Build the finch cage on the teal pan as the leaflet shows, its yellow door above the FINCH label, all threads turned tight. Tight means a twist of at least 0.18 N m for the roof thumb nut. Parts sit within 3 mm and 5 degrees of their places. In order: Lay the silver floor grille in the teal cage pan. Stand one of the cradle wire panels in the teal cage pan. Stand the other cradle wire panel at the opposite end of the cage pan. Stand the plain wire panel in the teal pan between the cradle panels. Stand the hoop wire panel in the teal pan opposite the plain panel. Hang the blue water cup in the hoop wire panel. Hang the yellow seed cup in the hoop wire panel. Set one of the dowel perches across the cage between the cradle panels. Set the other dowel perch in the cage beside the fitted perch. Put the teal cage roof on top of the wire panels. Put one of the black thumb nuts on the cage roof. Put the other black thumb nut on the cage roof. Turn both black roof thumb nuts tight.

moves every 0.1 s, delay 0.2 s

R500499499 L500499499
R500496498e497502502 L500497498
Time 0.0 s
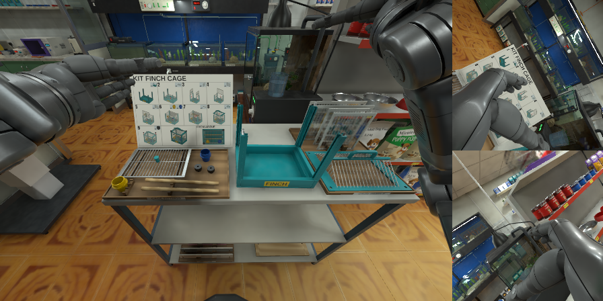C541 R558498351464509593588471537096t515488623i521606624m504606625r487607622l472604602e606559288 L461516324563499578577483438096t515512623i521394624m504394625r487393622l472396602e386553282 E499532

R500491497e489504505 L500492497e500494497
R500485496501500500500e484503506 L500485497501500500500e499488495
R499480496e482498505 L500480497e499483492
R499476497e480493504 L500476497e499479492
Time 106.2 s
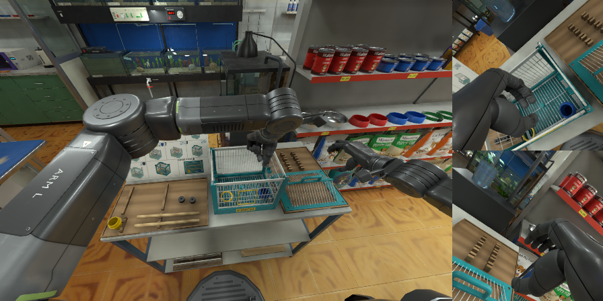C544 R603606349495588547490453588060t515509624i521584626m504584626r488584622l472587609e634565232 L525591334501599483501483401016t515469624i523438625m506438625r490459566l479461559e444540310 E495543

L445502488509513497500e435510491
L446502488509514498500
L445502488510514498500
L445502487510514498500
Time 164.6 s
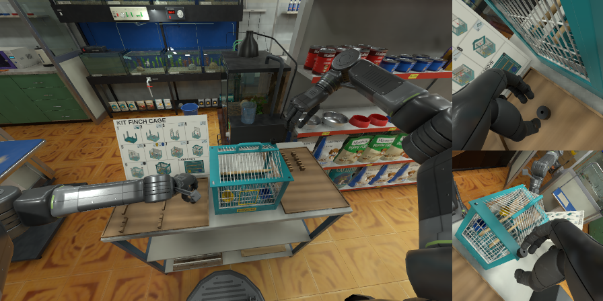C544 R563580366491599504411493456034t515523625i523571626m507572625r490540566l479539560e598544306 L463641332500600500474500403034t515477624i524429625m507429625r490460566l479461559e383577282 E495543

R484502502499483495500 L500499499
R483505501499484495500
R480511500499488497500
R479517499499494498500
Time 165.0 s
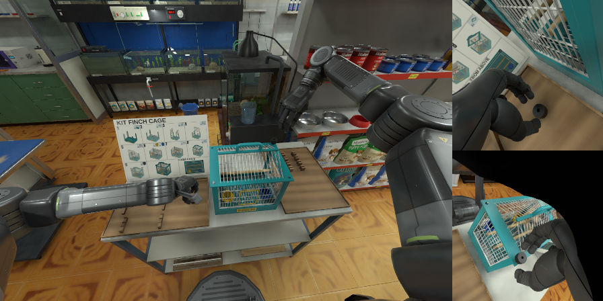C544 R556581368498600501426499433034t515523625i523571626m507572625r490540566l479539560e584543313 L463643332500600500474500404034t515477624i524429625m507429625r490460566l479461559e384576282 E495543

R483518497500498499500
R488514497
R494507498
hold
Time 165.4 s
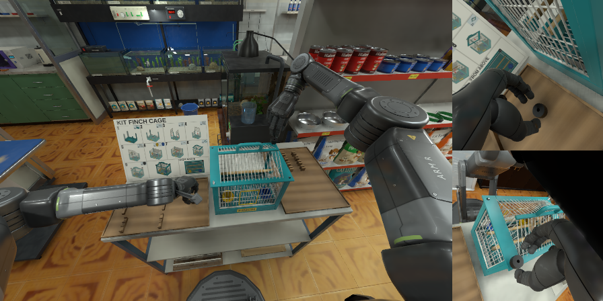C544 R549588368500600500430500428034t515523625i523571626m507572625r490540566l479539560e581547315 L463643332500600500474500404034t515477624i524429625m507429625r490460566l479461559e384576282 E495543

hold
hold
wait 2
R501499498 L501499500
hold
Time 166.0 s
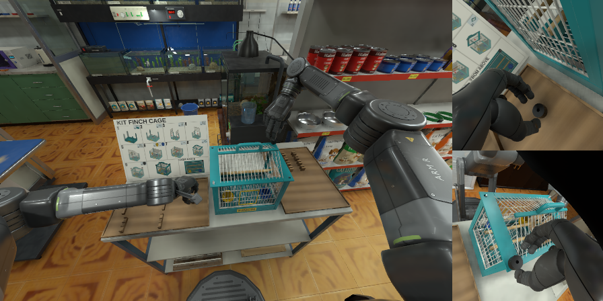C544 R548589368500600500430500429034t515523625i523571626m507572625r490540566l479539560e581547315 L463643332500600500474500404034t515477624i524429625m507429625r490460566l479461559e384576282 E495543

hold
hold
L500506499
L501513498
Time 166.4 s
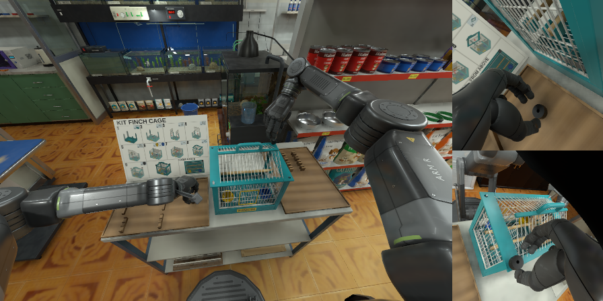C544 R548589368500600500430500429034t515523625i523571626m507572625r490540566l479539560e581547315 L464643332500600500474500404034t515477624i524429625m507429625r490460566l479461559e384576282 E495543

L501516498
L500514499
L500508499
L500503499
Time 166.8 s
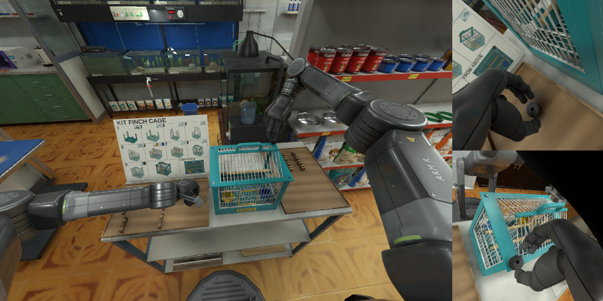C544 R548589368500600500430500429034t515523625i523571626m507572625r490540566l479539560e581547315 L464649332500600500474500404034t515477624i524429625m507429625r490460566l479461559e385580282 E495543

hold
Lt500496500i500502500m500503500
Lt500494500i500504500m500505500
Li500504500m500505500
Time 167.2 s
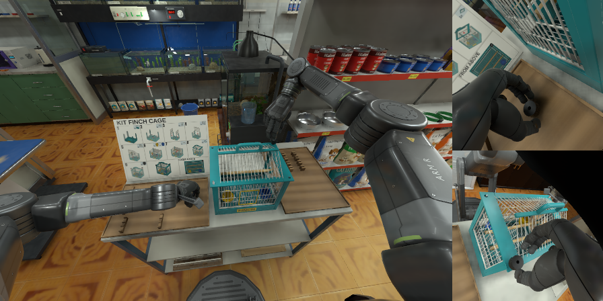C544 R548589368500600500430500429034t515523625i523571626m507572625r490540566l479539560e581547315 L464650332500600500474500404031t515476624i524430625m507430625r490460566l479461559e385581282 E495543

Lt500495500i500504500m500505500
Lt500496500i500504500m500505500
Lt500496500i500504500m500505500
Lt499501500i500505500m500500499
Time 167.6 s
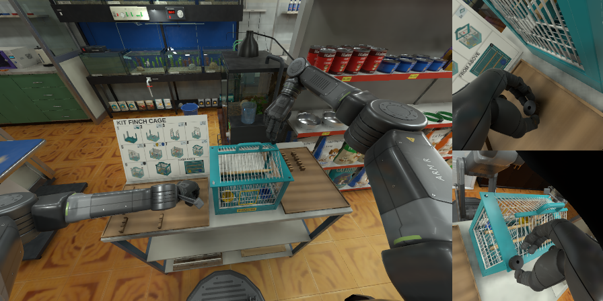C544 R548589368500600500430500429034t515523625i523571626m507572625r490540566l479539560e581547315 L464650332500600500474500404021t516471625i524435625m507436626r490460566l479461559e385581282 E495543

Lt500498499i500501500m500502499
Lt500492498i500501499m500504498r500500499
Lt501488497i499501499m500505499r500500497l501500497
L500497499t501490498i499503499
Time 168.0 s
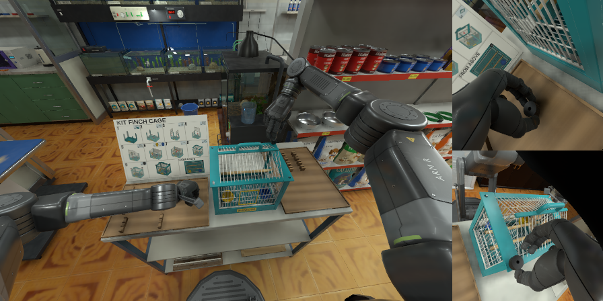C544 R548589368500600500430500429034t515523625i523571626m507572625r490540566l479539560e581547315 L464650332500600500474500404020t515471625i524436625m507436625r490460566l479461559e385581282 E495543

L500489499r500500497
L500480499500499500500m499506498r500500497l501499497
L501471498500498500500e498485504
L502465498500496500500r500500497e499483506
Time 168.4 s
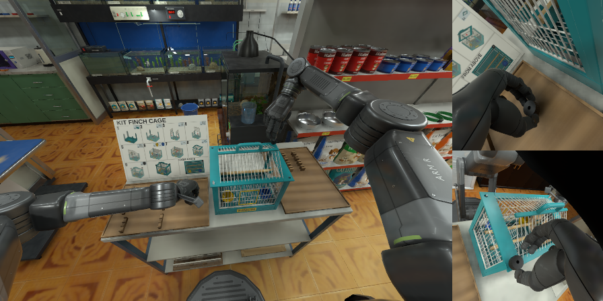C544 R548589368500600500430500429034t515523625i523571626m507572625r490540566l479539560e581547315 L464646332500600500474500403019t516470624i523436625m507436626r490460562l479461556e385579282 E495543

L504459497500491500500r500499497l500500498e501484508
L505455495500487500500e507484512
L507454494500484500500e511484516
L508454494500483500500t500490497i500504499m500506497r500499498l500499499e516484519
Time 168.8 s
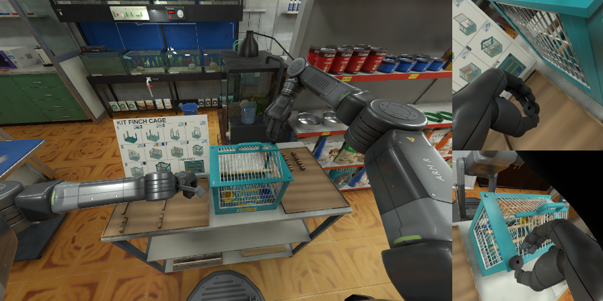C544 R548589368500600500430500429034t515523625i523571626m507572625r490540566l479539560e581547315 L465630331500600500486500401019t516470625i523436625m506436626r490460559l479460553e385572285 E495543

L509455494500482500500t500489497i500505499m500507497l500499499e519483521
L508454494500481501500t500488497l500499499e521482522
L508454493499481501500r499499499l500499499e523478522
L509454493499481500500e525464521
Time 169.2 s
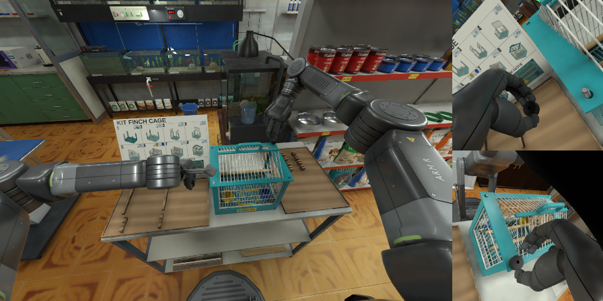C544 R548589368500600500430500429034t515523625i523571626m507572625r490540566l479539560e581547315 L469609328500600500516500401018t515470624i524437625m506436625r490459557l478459552e392565293 E495543

Re498500501 L509457494500481500500r500499499l500499499e525453518
L509461494500481500500e526450513
L510469493500481500500t500490497i499503499m500506498r500499499e527457510
L511477493500481501500t501489497i499504499e528465509
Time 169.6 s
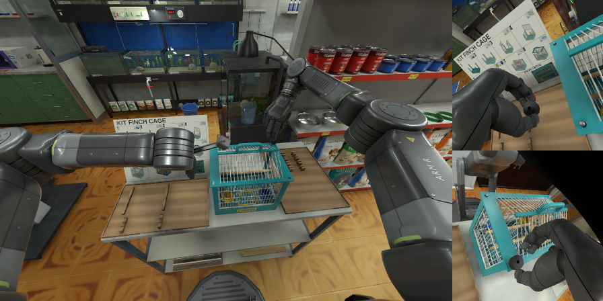C544 R548589368500600500430500429034t515523625i523571626m507572625r490540566l479539560e581547315 L472591326501600500542500409018t515470625i524437625m506436625r490458556l478458551e403547300 E495543

L513486494499481500500t500492498i499503499m500505498e530475509
L514494495499481500500e530479508
L514498495500482500500e530481506
L514499494500482500500e530482504
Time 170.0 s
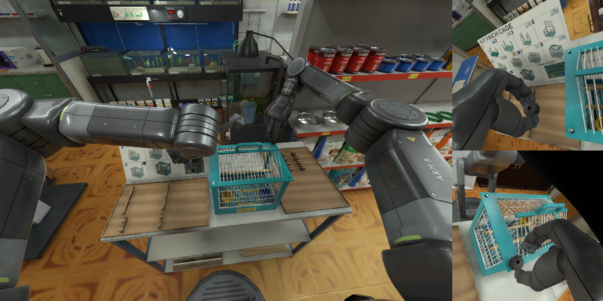C544 R548589368500600500430500429034t515523625i523571626m507572625r490540566l479539560e581547315 L477587324500600500563500422019t515470625i523436625m507436625r490457556l478458551e415535304 E495543

L514499494500481500500e530483503
L514499494500481500500e530482501
L514500494500482500500t501491497m499506498e529484500
L514501494500482500500t501489497i500504499e528486499
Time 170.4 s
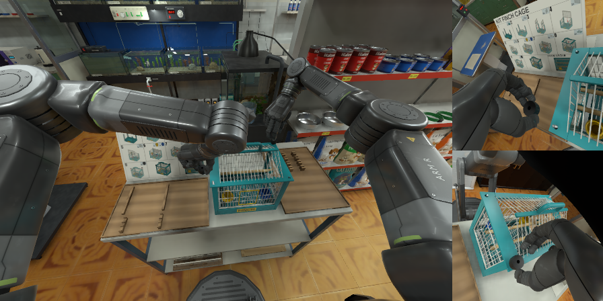C544 R548589368500600500430500429034t515523625i523571626m507572625r490540566l479539560e581547315 L484587322500600500584500445019t515470625i523436625m507436625r490457556l478458551e428527305 E495543

L512504494500484500500t501488497m500507498e524487498
L509508495500488499500m500507497e520489497
L504511497500493499500t500491498e514490496
L501512498500497500500t500492498i499503499m500506498e510492497
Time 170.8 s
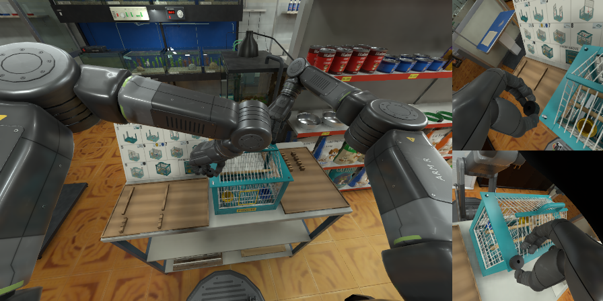C544 R548589368500600500430500429034t515523625i523571626m507572625r490540566l479539560e580547315 L489590320500600500593500464018t516470624i524437625m506436625r490457556l478458551e438522304 E495543

L499507499m500505498e506496498
L499502499e502498499
Lr500500501
hold
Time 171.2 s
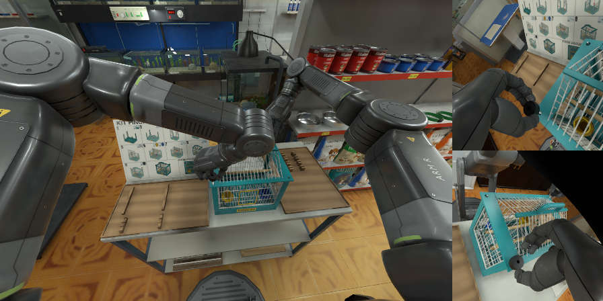C544 R548589368500600500430500429034t515523625i523571626m507572625r490540566l479539560e580547315 L489593320500600500594500466019t515470625i524436625m507436625r490457556l478458551e441519303 E495543

hold
hold
hold
L498499498
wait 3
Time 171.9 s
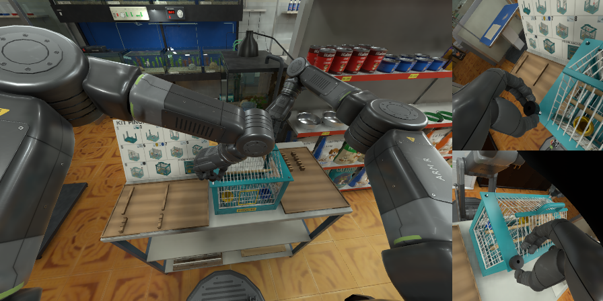C544 R548589368500600500430500429034t515523625i523571626m507572625r490540566l479539560e580547315 L489593320500600500594500465019t515470625i523436625m507436625r490457556l478458551e441519303 E495543

R499506499 L499502499
R499514499 L499505499499500499500e502498499
R499517499500499500500 L499506499e504495498
R499513499t500505500i500495500m500497500 L499503499e504494497
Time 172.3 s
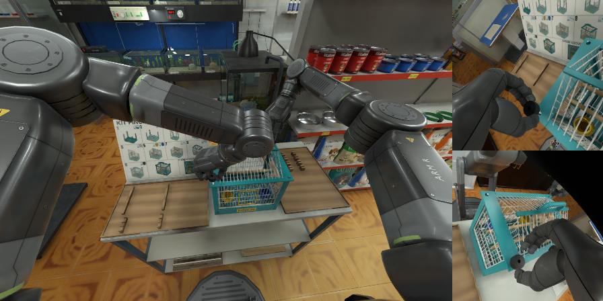C544 R548592368500600500430500429034t515523625i523571626m507572625r490540566l479539560e581548315 L489594320500600499594500465019t515470625i523436625m507436625r490457556l478458551e441519303 E495543

R498507498t500507500i500493500m500495500 L499503499e503498499
Ri500493500m500495500 L499503498500501500500e501500500
Rt500506500i500493500m500495500 L499502498500507500500
Rt500500499i500493500m500495500 L498500499500515500500
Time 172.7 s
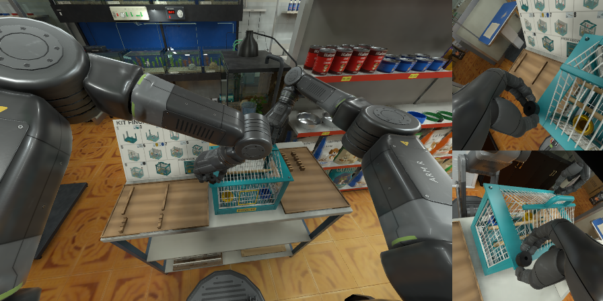C544 R548596368500600500431500428022t515528625i524565626m507567625r490540566l479539560e581550315 L489596320500600499593499464019t515470625i523436625m507436625r490457556l478458551e442518302 E495543

Ri500498499m500495500 L499499499500518500500t500491497m500506497
Rt500503499i500496499m500499500 L499499499500519500500t500492498m500505498
Rt500509498i499495498m500499499l500500499 L499499499500519500500
Rt501514497i499493498m499497498r500500497l500500497 L499499499500519500500
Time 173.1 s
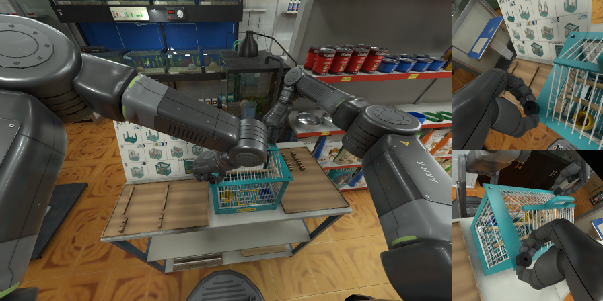C544 R548596368500600500431500428020t515528624i524563626m507564626r490540566l479539560e581550315 L489596320500600498583499444019t516470624i523436625m507437625r490457556l478458551e439517302 E495543

Rt501514497i499492498m499495498l501500497 L499499499500519500500
Rr500500497 L499499499500519499500
Rm500495498r500500497l501501497 L499499498500519499500
L499499498501518500500e488498497
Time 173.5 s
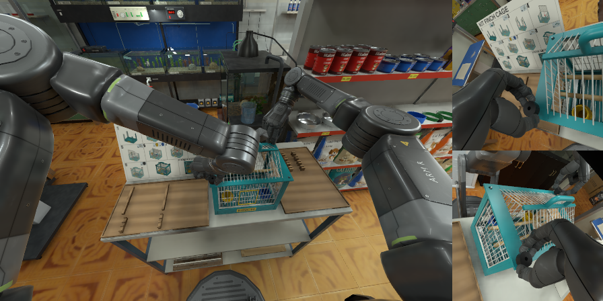C544 R548596368500600500431500428018t515530624i524562626m506564625r490540563l479539557e581550315 L489596320500600498561499421019t516470624i523436625m507437625r490457556l478458551e434516301 E495543

Rr500500497 L499499499501511500500
Ri498492497r500500497l500500498 L499499499500504500500
hold
Rr499501498l500500498
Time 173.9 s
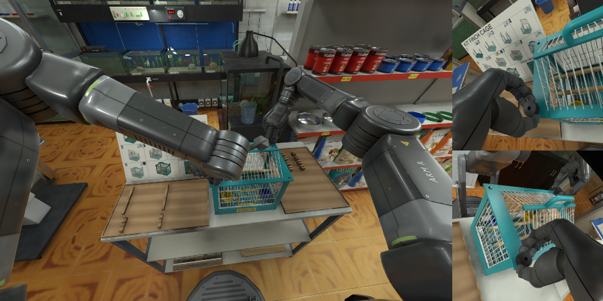C544 R548596368500600500431500428018t515530625i524562626m506564625r491540560l479540554e581550315 L489596320499600499550499413019t516470624i523436625m507437625r490457556l478458551e430516300 E495543

hold
hold
Rr500501499l500501499
R498498499
hold
Rr500501499l500501499
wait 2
R498498499500516500500e517498493 L499499499500514500500
R498499499500532500500 L499499498500528499500
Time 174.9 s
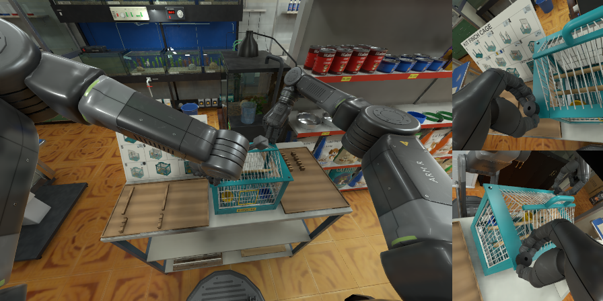C544 R548596368500600500431500428018t515530625i524562626m506564625r490542556l478542551e581550315 L489596320499600499550499413019t516470625i523436625m507437625r490457556l478458551e430516300 E495543

R500499498500545500500 L499499498500539499500e462503491
R500499497501552500500e554497470 L499500498500545499500
R499499497501555500500 L498499498501547499500
R499499498500554500500 L498499498501547499500t499491497
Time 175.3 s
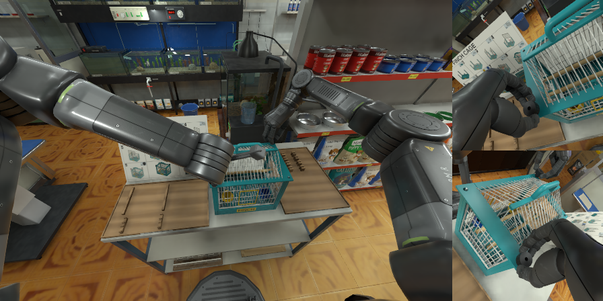C544 R548596368500600500405500469017t514530625i524562626m506564625r490542556l478542551e599550306 L489596320499600499509499400019t516470625i523437625m507437625r490457556l478458551e416517297 E495543

R499499499500551500500e530487472 L498500499500544499500t499490497m499506498r500500499e460514483
R499499499501546500500 L498500499500540500500t499489497i500504499m499507498
R500499499501543500500e513480483 L498499499500537500500t499489497e482501487
R500499499500540501500 L498500499500535500500m500507497
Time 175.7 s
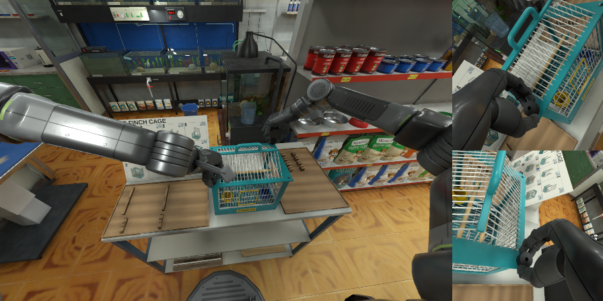C544 R548596368501600500410501543017t513530624i524561625m506564625r490542556l478542551e613545294 L489596320500600499446499416019t516470624i523436625m506437625r490457556l478458551e400522291 E495543

R500499499500539501500 L498500499500533499500i499505499
R499499499500539500500t504512497m500494498r500501499 L499500499500533499500e488523502
R499499499500540499500e493492505 L499499499500534500500e488540508
R499499499500540500500 L499499499499534500500e491551512
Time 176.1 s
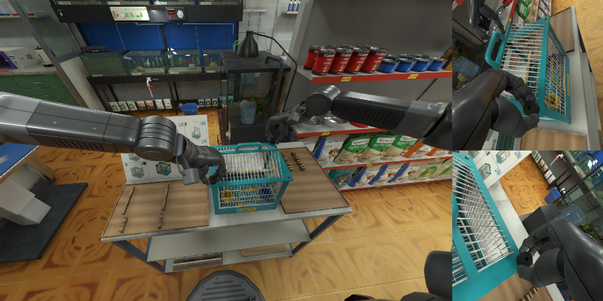C544 R547596368500600500448500585017t514531624i524562626m506564625r490542556l478542551e614537291 L489596320500600500412500452018t516469624i524436625m506436625r490457556l478458551e394526289 E495543

R499499500501544500500 L498500499499538500500t498493498i500503499m500506498r500499500
R499499500501550500500 L498500499500543500500
R498498499500553500500 L499499499500546500500t498492498
R498498500500554500500e457490529 L499499499500547500500t499491498i499504499m500507497
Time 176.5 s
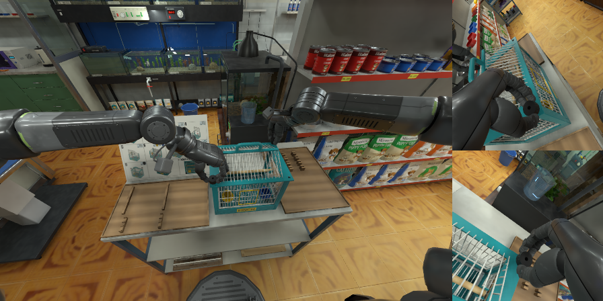C544 R547596368500600500507500600017t515530625i524562626m506564625r490543556l478542551e607534297 L489596320500600500400500503019t516470624i524436625m506436625r490457556l478458551e394544295 E495543

R499499500500555499500 L499500499500548500500t499490498
R499498499500555499500e454498526 L499500499501548500500e538507520
R499498499500555500500 L500499499501548500500
R499498499500556500500e454503520 L500499499500548500500t500489497m500508497e542496517
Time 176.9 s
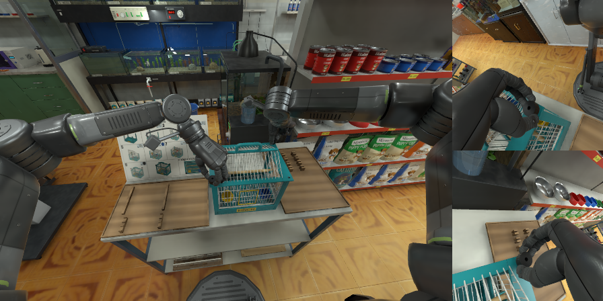C544 R547596368500600500575500566017t515530625i524561625m506564625r490543556l478542551e590532308 L489596320500600500425500566018t515470624i524436625m506436625r490457556l478458551e407550303 E495543

R499499499499556500500e452498516 L500500499500548500500i500504499
R499498499499555500500e453498513 L500499499501548501500
R498498499500551500500e461504510 L500499498501544501500e536488507
R498498499501544500500t504513496 L500499498500538501500t500490497e529480503
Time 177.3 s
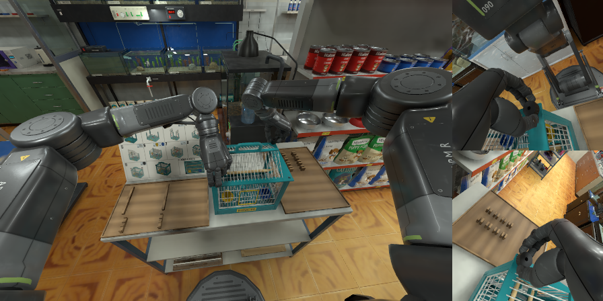C544 R548596368500600500598500481017t515530625i524561625m506564625r490543556l478542551e572532314 L489596320501600500494500600018t515470625i524437625m507436625r490457556l478458551e425549309 E495543

R498498499500529500500 L499499498500525500500t500491497i499503499m499507497
R499498498500512500500 L499499499500511500500t500492498i499502499m499506498
Lt499492498
R499498498500500500500
